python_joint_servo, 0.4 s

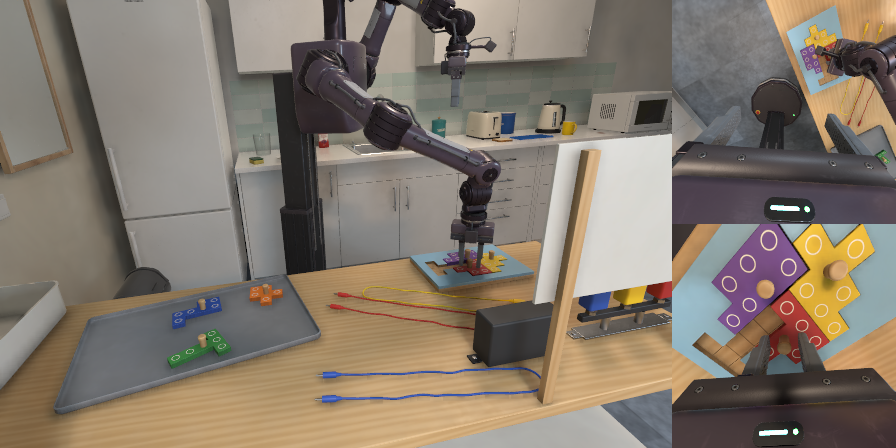R joints 60 35 -89 68 -65 -17 34, 507 -228 43, 0 0 -100, 100 -9 0, 36. L joints 156 -5 -134 98 -28 59 -160, 436 -41 478, 0 0 -100, 0 -100 0, 110. Torso joints 875. Base. Camera 465 -1263 538, -31 89 -35, 95 31 -5
right.servo_j([1.043, 0.614, -1.548, 1.186, -1.130, -0.290, 0.594])
right.gripper.move(0.036)
left.servo_j([2.721, -0.084, -2.339, 1.710, -0.484, 1.023, -2.787])
left.gripper.move(0.110)
torso.move(0.875)
base.move(0.000, 0.000, 0.000)

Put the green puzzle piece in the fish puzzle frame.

right.servo_j([1.090, 0.776, -1.537, 1.425, -1.204, -0.295, 0.681])
left.servo_j([2.723, -0.085, -2.337, 1.710, -0.485, 1.024, -2.785])
